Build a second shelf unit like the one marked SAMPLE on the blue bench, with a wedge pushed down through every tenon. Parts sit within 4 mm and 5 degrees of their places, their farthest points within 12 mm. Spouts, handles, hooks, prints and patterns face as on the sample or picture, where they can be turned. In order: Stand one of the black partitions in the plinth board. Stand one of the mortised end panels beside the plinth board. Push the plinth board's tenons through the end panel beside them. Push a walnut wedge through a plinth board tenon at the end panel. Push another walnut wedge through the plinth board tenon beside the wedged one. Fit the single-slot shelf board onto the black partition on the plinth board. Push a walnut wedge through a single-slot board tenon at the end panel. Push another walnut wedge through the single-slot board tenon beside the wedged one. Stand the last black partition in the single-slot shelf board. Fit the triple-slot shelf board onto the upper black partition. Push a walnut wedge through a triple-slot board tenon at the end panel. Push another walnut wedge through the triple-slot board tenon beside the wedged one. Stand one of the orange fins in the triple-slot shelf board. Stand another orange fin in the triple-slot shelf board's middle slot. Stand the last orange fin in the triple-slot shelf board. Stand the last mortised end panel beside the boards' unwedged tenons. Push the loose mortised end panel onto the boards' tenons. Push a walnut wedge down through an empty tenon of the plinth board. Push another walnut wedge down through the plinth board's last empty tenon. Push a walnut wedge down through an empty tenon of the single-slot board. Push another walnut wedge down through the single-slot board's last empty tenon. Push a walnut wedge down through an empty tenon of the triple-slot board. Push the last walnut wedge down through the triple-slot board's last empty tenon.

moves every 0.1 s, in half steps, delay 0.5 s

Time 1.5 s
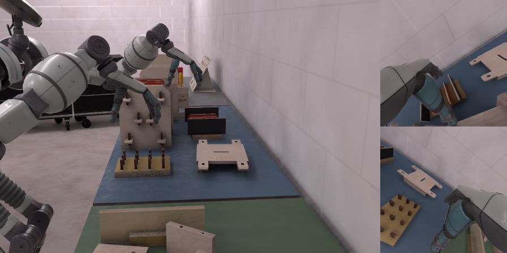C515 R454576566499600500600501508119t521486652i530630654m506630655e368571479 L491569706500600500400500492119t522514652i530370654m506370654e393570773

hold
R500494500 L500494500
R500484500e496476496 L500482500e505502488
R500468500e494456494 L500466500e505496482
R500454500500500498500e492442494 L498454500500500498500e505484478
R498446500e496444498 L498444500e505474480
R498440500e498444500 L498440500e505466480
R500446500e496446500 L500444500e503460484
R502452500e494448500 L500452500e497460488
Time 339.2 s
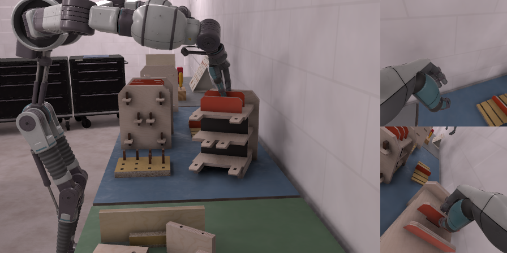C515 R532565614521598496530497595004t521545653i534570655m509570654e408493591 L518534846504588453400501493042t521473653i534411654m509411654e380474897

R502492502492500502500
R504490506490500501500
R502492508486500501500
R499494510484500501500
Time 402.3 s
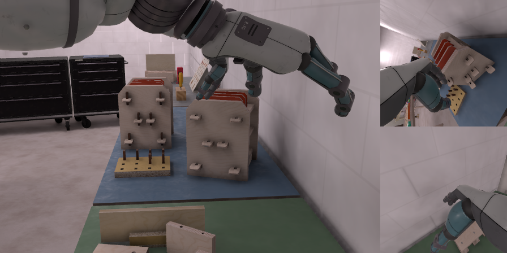C515 R544525397543572555578501438119t521486652i534629654m509630655e393486339 L512555564450587507474493404042t521473653i534411655m509411654e426478569

Lt501522496i493481495m501511466
Lm501501482
Lm501500491
hold
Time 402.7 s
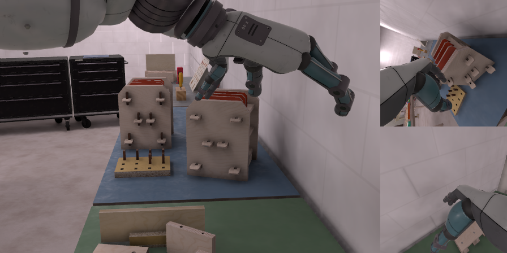C515 R544525397543572555578501438119t521486652i534629654m509630655e393486339 L512555564450587507474493404053t521486655i531395657m507429640e426478569

Lt500496501i499501500
L488510499502506500500t500490501i499504500
L472522497506514502500t500487501i499507500
L452536500512522505500t500488501i500507499
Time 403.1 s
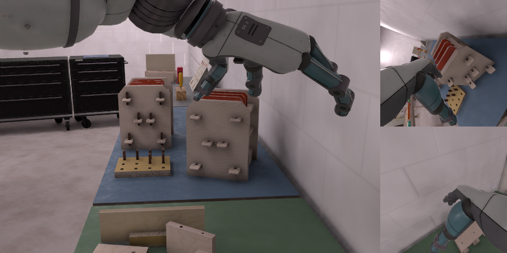C515 R544525397543572555578501438119t521486652i534629654m509630655e393486339 L512555564450587507474493404082t522512652i523375654m508445597e426478569

L436546503514528505500t500489500i500506498
L425552510516534505500t500489500i500506499e475472551
L421552518516536505500t500489500i500508500e475472549
L420550528516534507500t500489500i500510500e473474549
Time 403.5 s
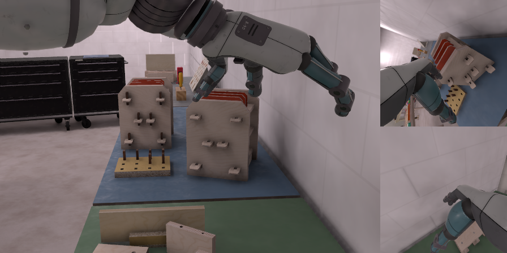C515 R544525397543572555578501438119t521486652i534629654m509630655e393486339 L509557564450586511470495405070t522504653i521382656m509445593e425476572

L418550538516534507500t500489500i500511500
L419548548516534507500t500490500i500510500e468502568
L421542558516534505500t499491500i500510500e462512578
L419544566516532507500t500491500i501511500e457530588
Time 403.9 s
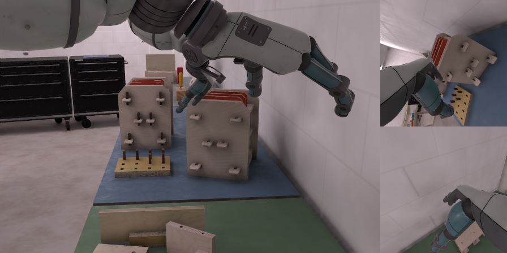C515 R544525397543572555578501438119t521486652i534629654m509630655e393486339 L498566566452583529452503412054t522492653i522390654m509445593e421473579

L418542570516532507500t500491500i501511500e454528586
L420546568516532505500t500491500i501511500e449538590
L421548566516532505500t500491500i501511500e445544587
L421556564516530507500t500492500i500505500e439566593
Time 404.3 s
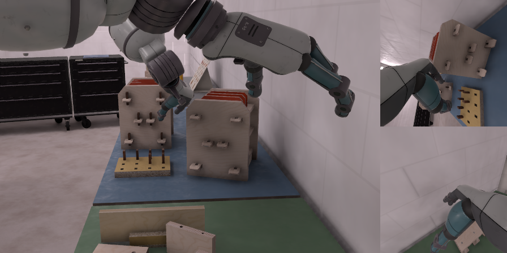C515 R544525397543572555578501438119t521486652i534629654m509630655e393486339 L482575575459577549432510427034t522479653i522403655m509445593e416469591

L423558564516530505500t500497500i501504500e429580595
L423566562514530505500t500497500i500502500e421592592
L423568560516530505500t500497499i501505499e414592586
L425572556516530505500t499500500i499500500e408594577
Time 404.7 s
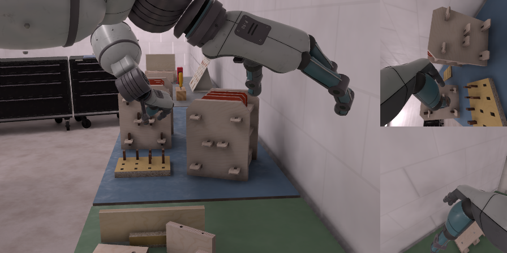C515 R544525397543572555578501438119t521486652i534629654m509630655e393486339 L466583589470569566417515446017t521468653i523417655m509445593e406475608

L427574552516530505500t500498500i500501500e404592569
L434574545514528505500t501493498i501506498m500500497e409584557
L446566537512522503500t501500500i500499500m499500500e420570544
L467550524508516500500t500502501m500500501e443550527
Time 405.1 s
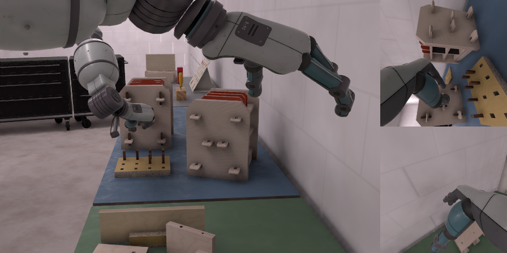C515 R544525397543572555578501438119t521486652i534629654m509630655e393486339 L451595602483561577407516467008t522463653i524422655m509445593e393490627

L481538513t499504501m500500502e467536512
L494524504
L500510500
hold
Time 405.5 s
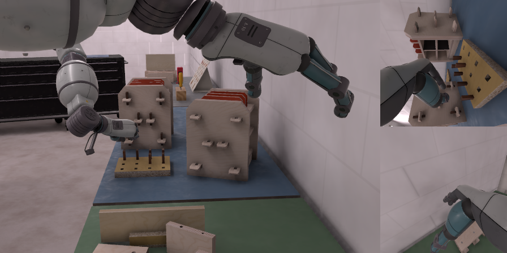C515 R544526397543572555578501437119t521486652i534629654m509630655e393486339 L438609613497552585402515488001t522458652i524427653m509445591e374508641

hold
hold
hold
hold
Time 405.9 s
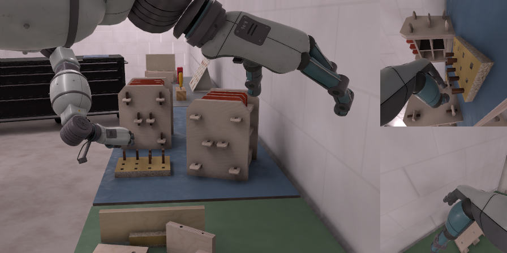C515 R544525397543572555578501438119t521486652i534629654m509630655e393486339 L434615615502550587401515493007t521462653i524423655m509445593e367516645

hold
hold
hold
hold
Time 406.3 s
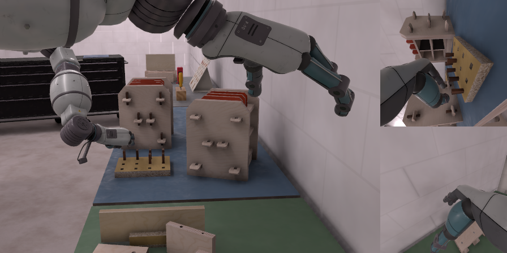C515 R544525397543572555578501438119t521486652i534629654m509630655e393486339 L434615615502550586401515493007t521462653i524423655m509445593e367516644

L500522502500502502500e494520500
L500542504e492538498
L498548504e492544496
L502534502e494532496
L500518502e496518496
L498508500500500500500e498506500
hold
